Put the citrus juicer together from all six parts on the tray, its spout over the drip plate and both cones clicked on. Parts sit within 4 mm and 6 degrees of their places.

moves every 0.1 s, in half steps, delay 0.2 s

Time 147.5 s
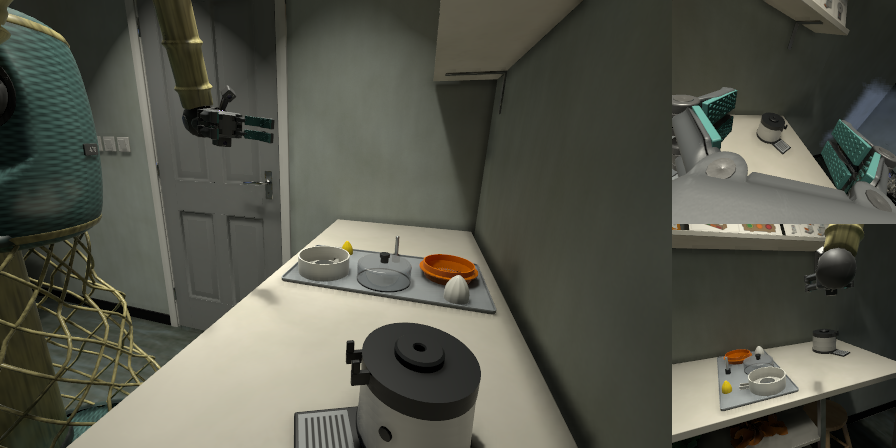C515 R458494412569510428428496430112e408376411

hold
hold
hold
R509504510503496503500
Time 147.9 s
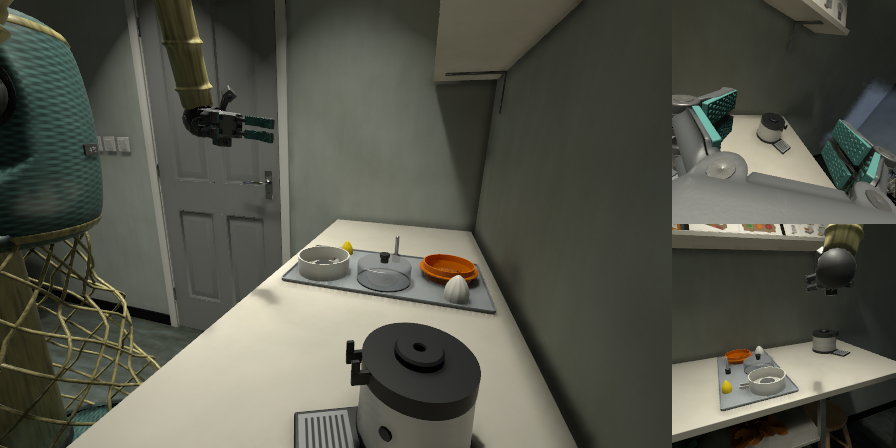C515 R457494412569510428428496430112e408376411

R519508519506492506500
R533514532512486511500
R547520542516480516500
R554522546517478520500
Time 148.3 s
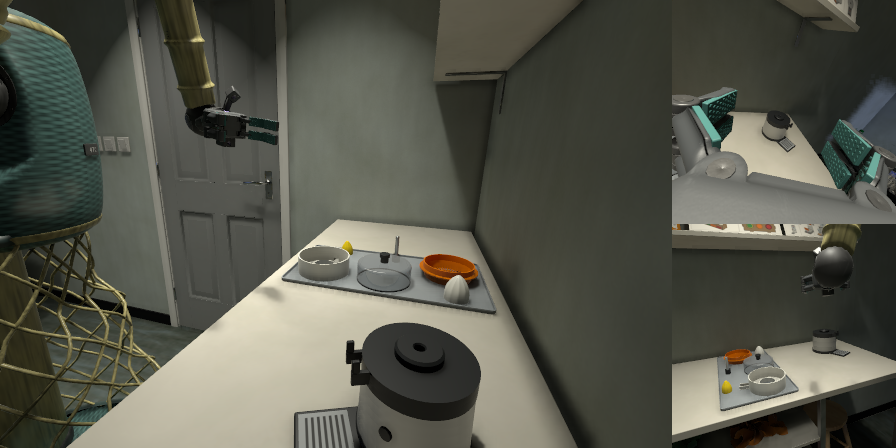C515 R461495415572515432432496427112e408376409

R555522550517476520500
R554522552517476522500
R554522552515476522500
R553522550515474522500
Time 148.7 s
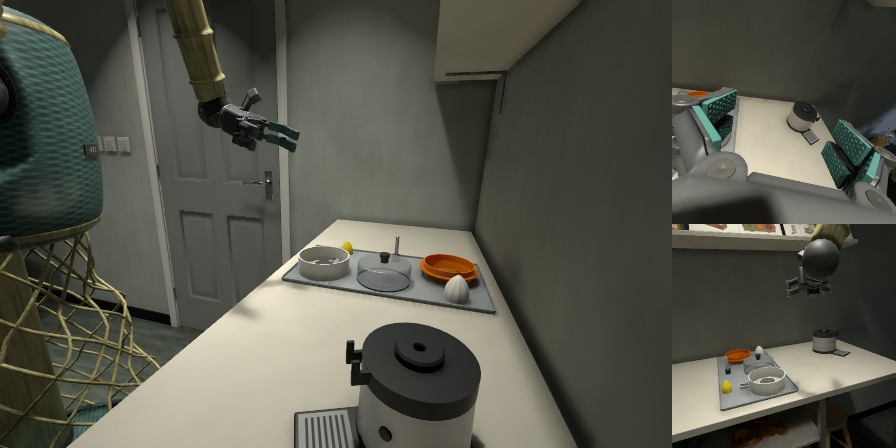C515 R473501425578533447445496417112e412377399

R553522550513474523500
R553522550513476523500
R554522552512476524500
R554522552510474526500
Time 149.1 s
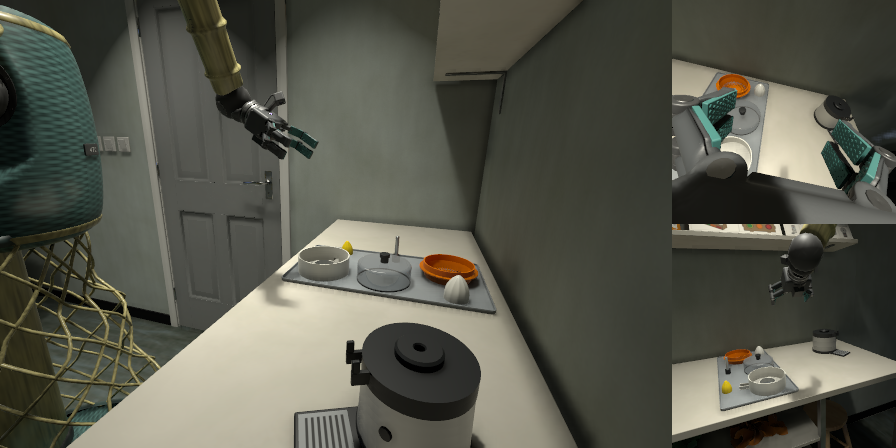C515 R485506436578552465460497408112e418380386

R553522550510474526500e528528462
R553522550508474525500
R552522553508476525500
R552522551506476527500
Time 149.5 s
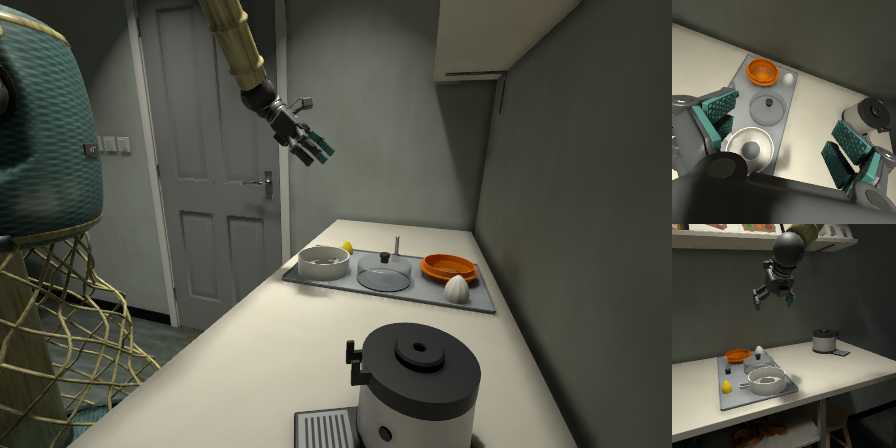C515 R497511447571568482478498403112e424386378

R551522549506476525500
R547520544505478524500
R539516538502480520500
R527510527502486514500
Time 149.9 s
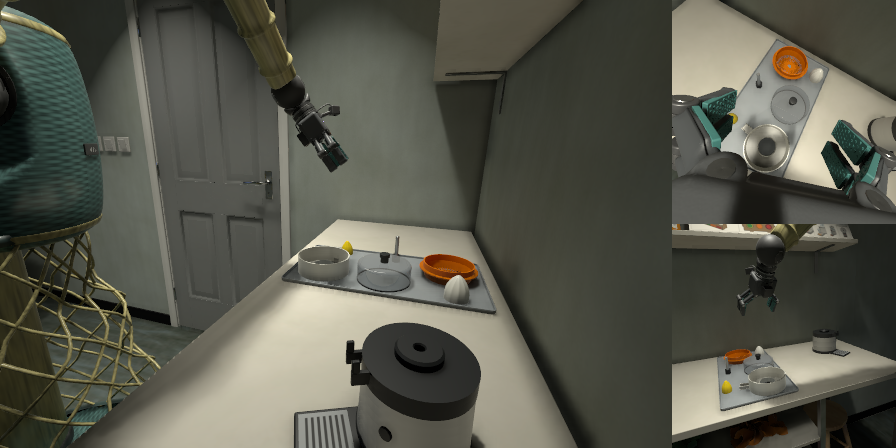C515 R508516458558581496495499400112e431394374

R516508518502492508500
R507504508501494504500
hold
R500498500500500500500
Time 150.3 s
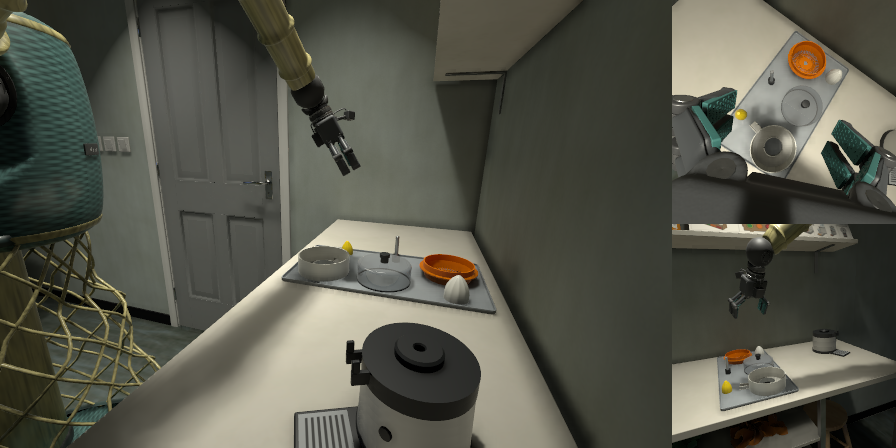C515 R513519463550586502503500400112e437402373

hold
R501500502500500500460
R509510503500498500460
R521526506499494498460
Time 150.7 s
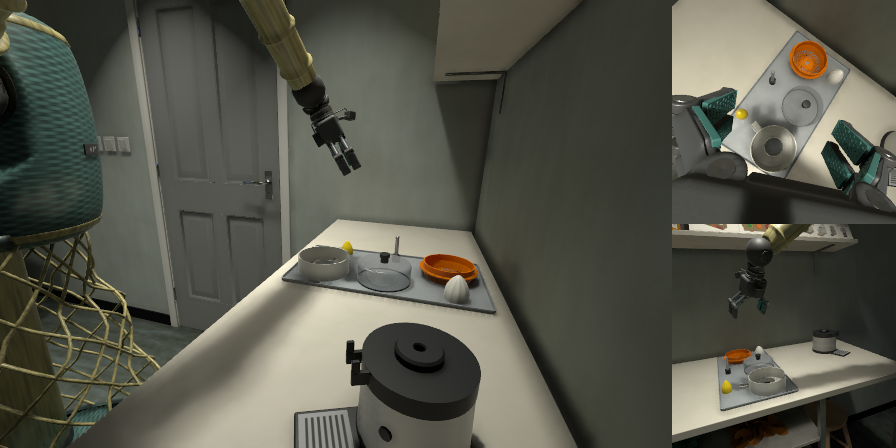C515 R514519463550587502505500400112e437402372

R536546514499490498460
R550562520502486499483
R557570520501484497500
R558572519501482497500
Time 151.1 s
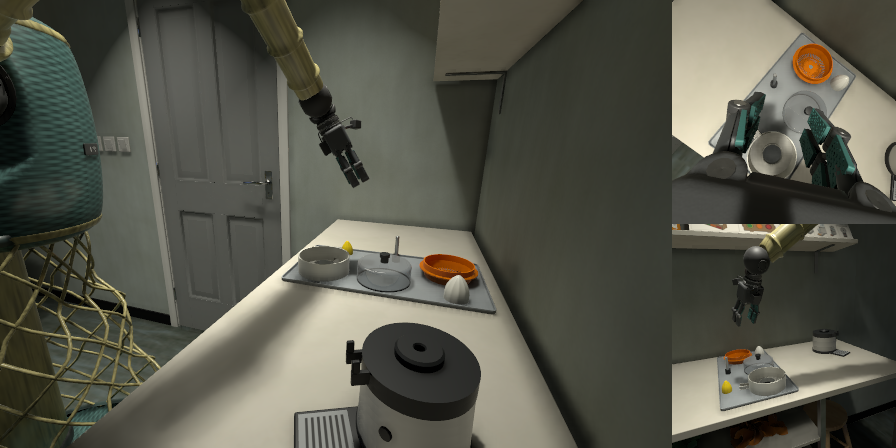C515 R520526465550586505510500401057e441407374

R559572521501482497500
R559572521501482497500
R559572521501482497500
R558570519501482496500
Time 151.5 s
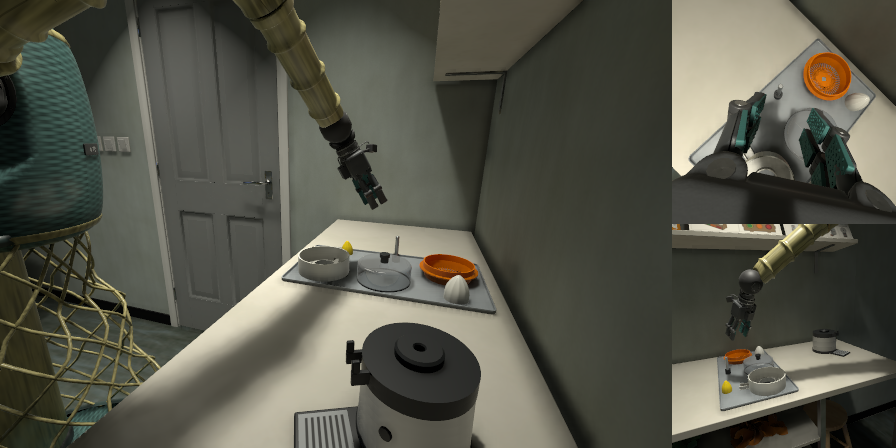C515 R533542469549586512523500403056e449422378

R553562517501484496500
R545552515501488497500
R531536511501492497500
R517522507501494497500
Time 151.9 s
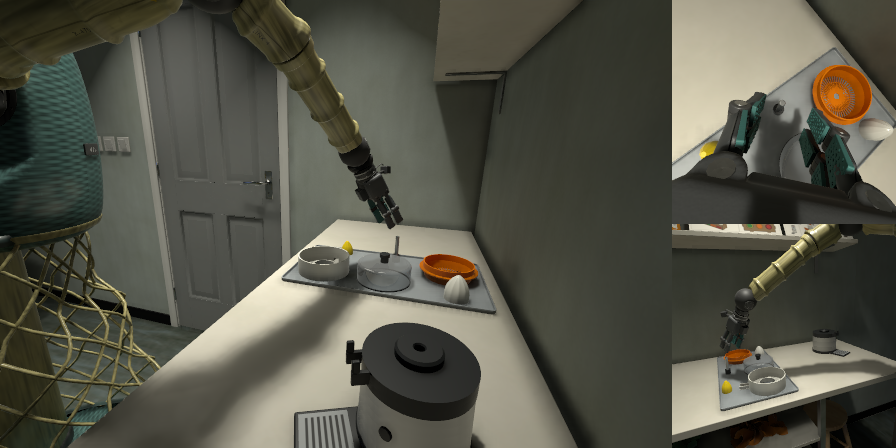C515 R545557473549585518535500406056e456438382

R508508504
hold
hold
hold
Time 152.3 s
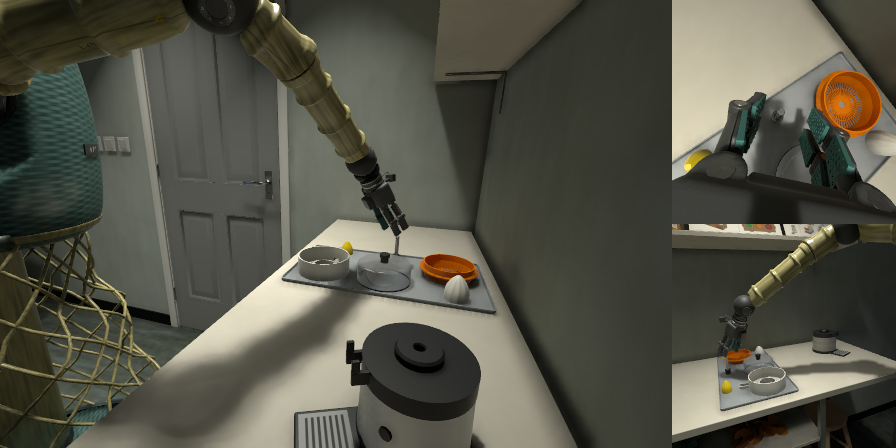C515 R548561474549585520539500408057e458445384

R508514506500500500471
R516532512
R526550515
R530558516
R521550512
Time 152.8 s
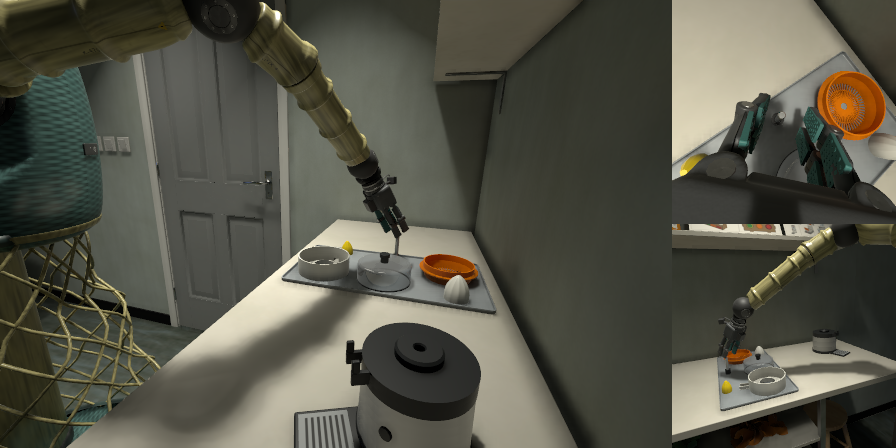C515 R550565476549585520539500408035e459449386

R508532506
R501512502
R498502501
hold
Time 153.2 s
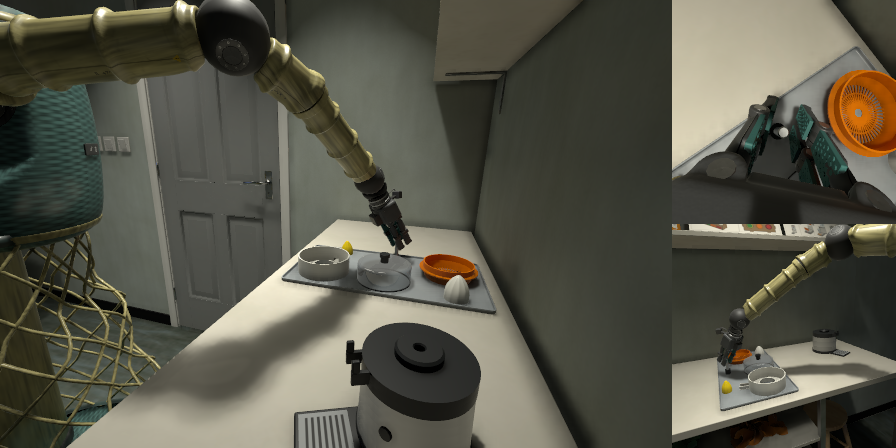C515 R555575478548585520539500408027e461459391

R500500500500500500473
hold
hold
hold
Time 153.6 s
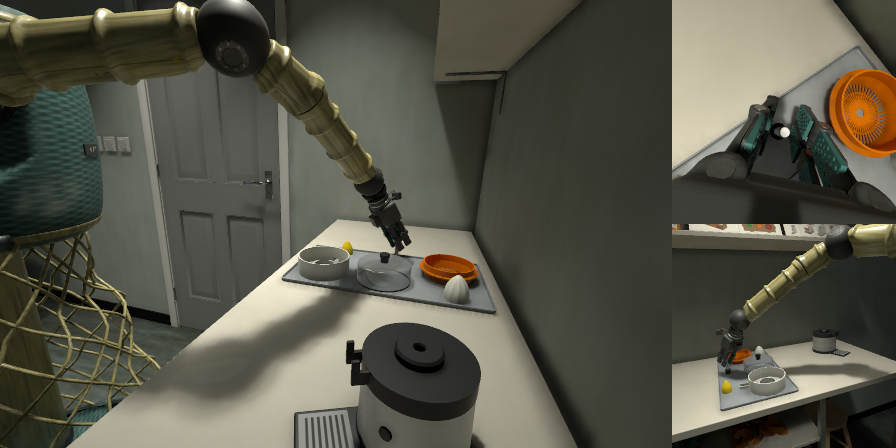C515 R555576478549585520539500408024e461459391

hold
hold
R500480500
R499458498
R495428491
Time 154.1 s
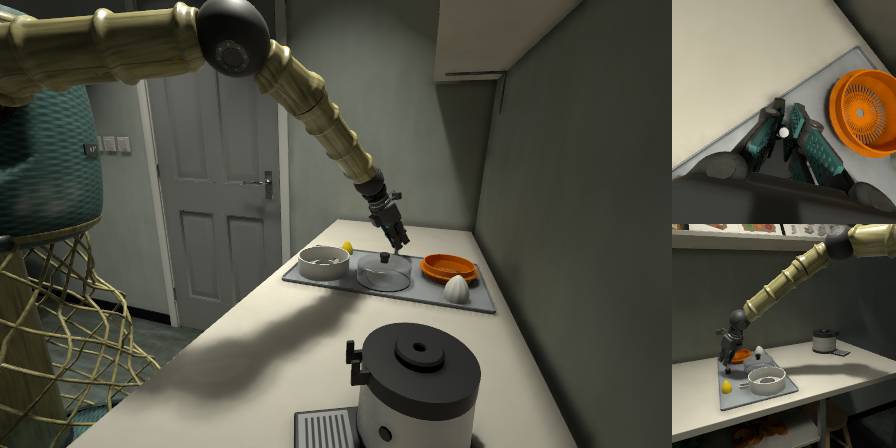C515 R555576478549585520539500408011e461459391

R491412478500502500500e489434470
R483418453500508500500
R475440426501512502500
R471460408499512503500
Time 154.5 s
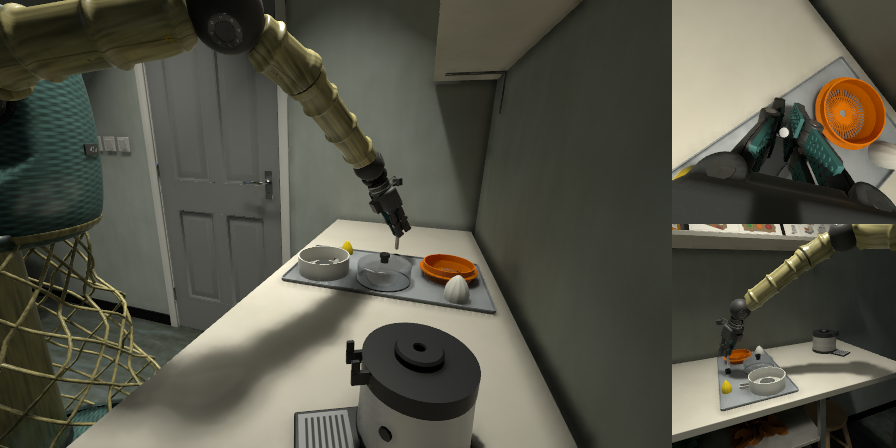C515 R554565477549585520538500408011e459449386

R471474400498514501500
R468480399498514501500
R468480399501514502500
R468480399501514502500
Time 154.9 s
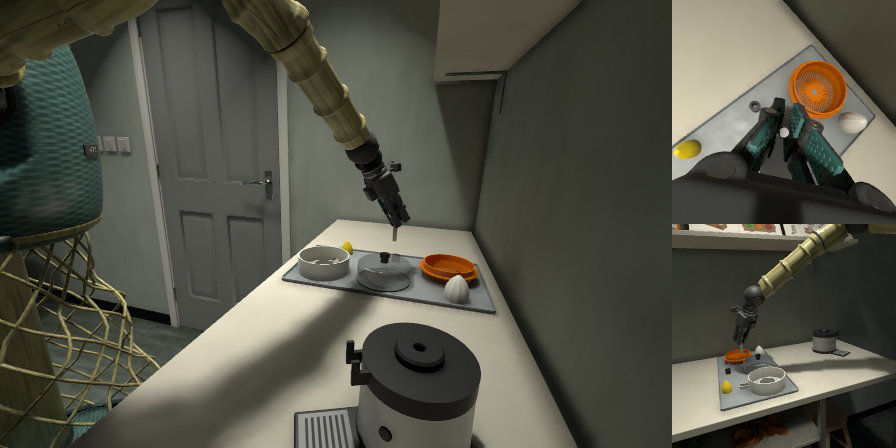C515 R548552457551585515529500404011e454435372

R468480397498514501500
R468480399498516501500
R469480401498516501500
R468480399498514501500
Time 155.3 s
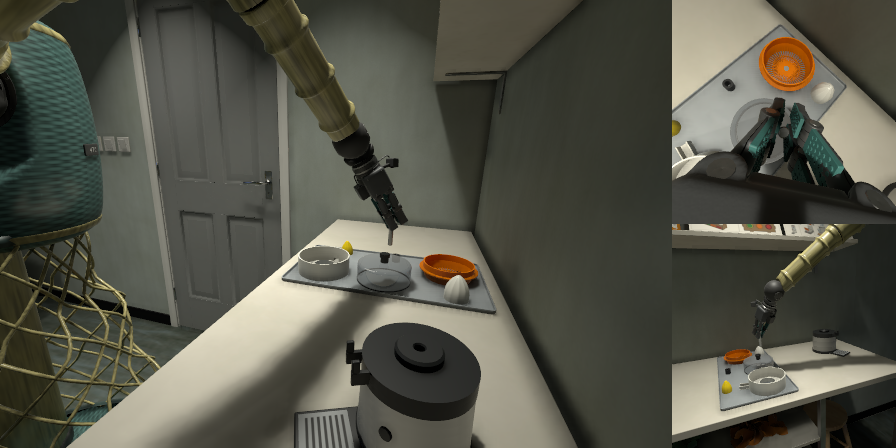C515 R541548435552585510519500402011e448426356

R468480399501514502500
R470480396501514502500
R470480396498516501500
R468480399498516501500
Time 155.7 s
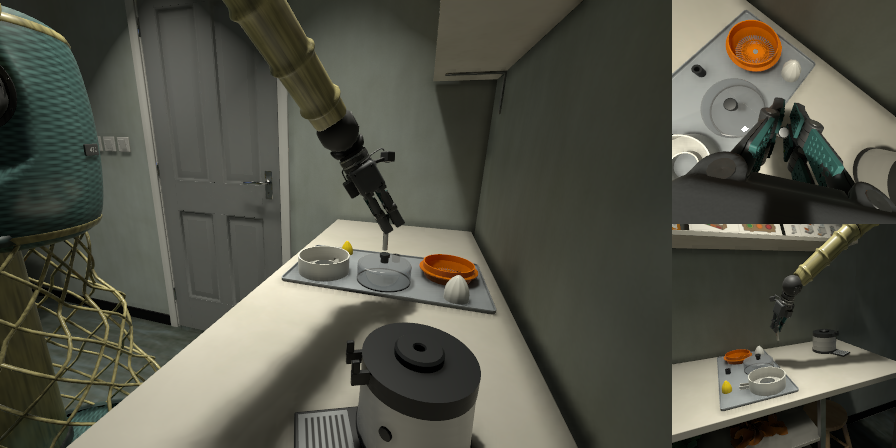C515 R533543413553585505508501400011e439420338

R469480401498514501500e451484431
R468482397498514501500e449488430
R468486397498516501500e448496428
R470492396500516500500e448502428
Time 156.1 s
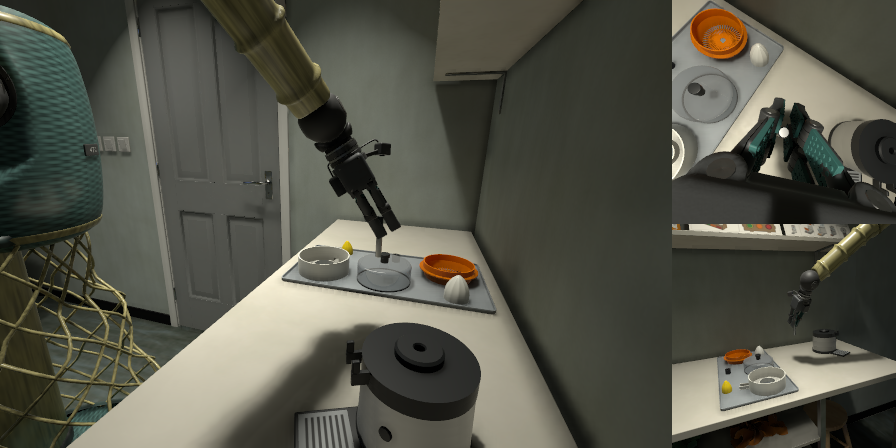C515 R527539393553585500498500400011e429417322

R470498396501516502500
R468502397499514503500
R468506399498514501500
R471510408498514501500
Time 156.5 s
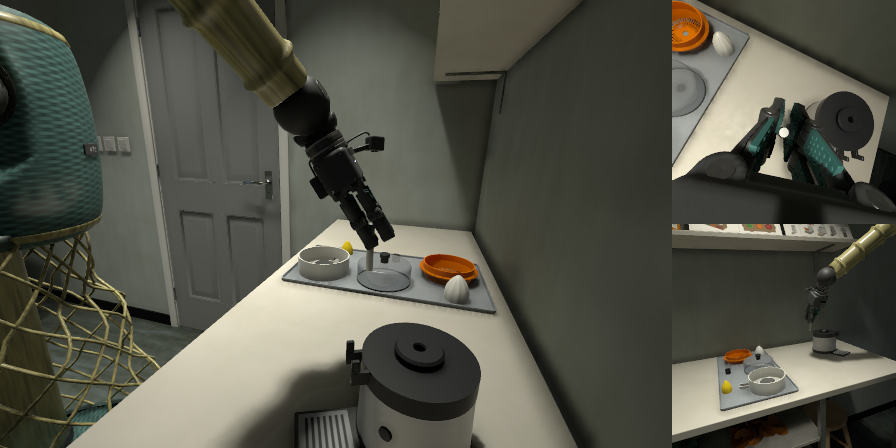C515 R519536368552585493486501401011e416417305

R475512420498512501500
R482508443498510501500
R489504466
R496502487
